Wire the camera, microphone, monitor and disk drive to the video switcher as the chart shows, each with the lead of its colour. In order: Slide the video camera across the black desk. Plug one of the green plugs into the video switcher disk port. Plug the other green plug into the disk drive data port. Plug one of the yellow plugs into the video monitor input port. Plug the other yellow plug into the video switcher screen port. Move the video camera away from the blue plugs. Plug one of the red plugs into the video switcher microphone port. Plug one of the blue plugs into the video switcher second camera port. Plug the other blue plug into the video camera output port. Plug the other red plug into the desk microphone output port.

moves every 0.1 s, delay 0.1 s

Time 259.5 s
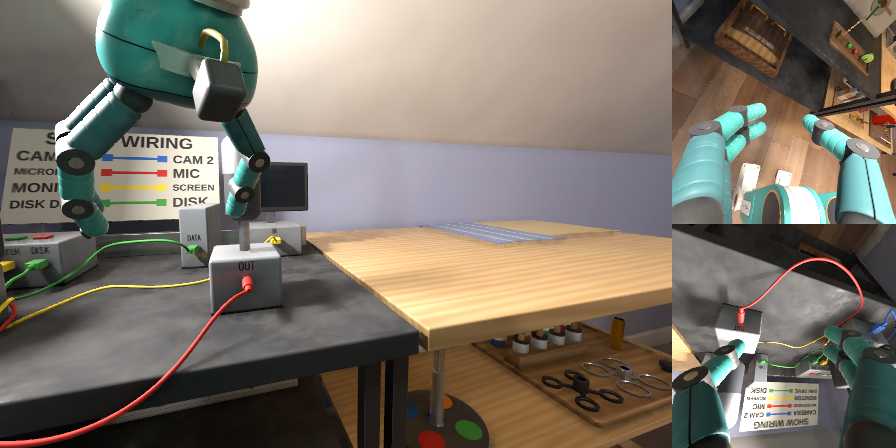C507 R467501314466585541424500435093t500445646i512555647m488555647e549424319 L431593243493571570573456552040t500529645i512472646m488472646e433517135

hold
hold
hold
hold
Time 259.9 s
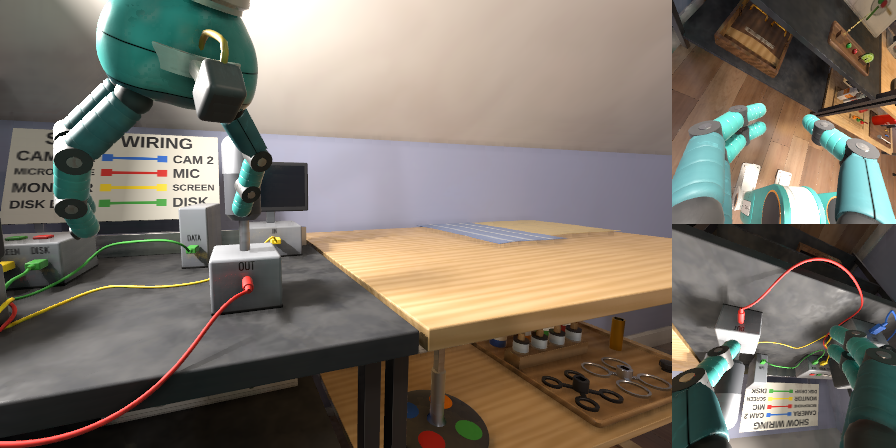C507 R467501314466585540424500435100t500441645i512558647m488558647e549424319 L431593243493571570573456552040t500529645i512472646m488472646e433517135

hold
hold
hold
hold
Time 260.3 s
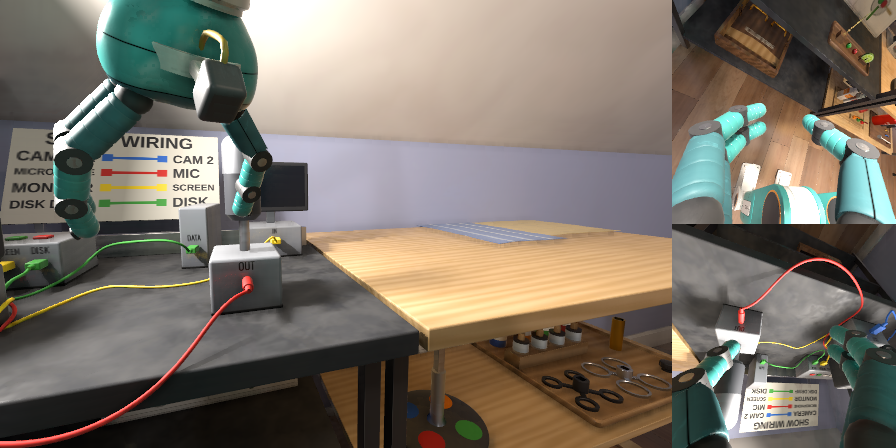C507 R467501314466585540424500435100t500441645i512558647m488558647e549424319 L431593243493571570573456552040t500529645i512472646m488472646e433517135

hold
hold
hold
hold
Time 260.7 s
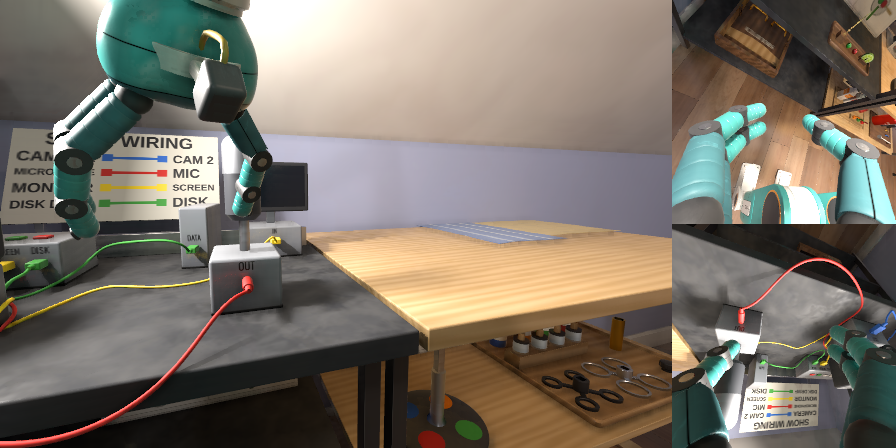C507 R467501314466585540424500436100t500441645i512558647m488558647e549424319 L431593243493571570573456552040t500529645i512472646m488472646e433517135

done
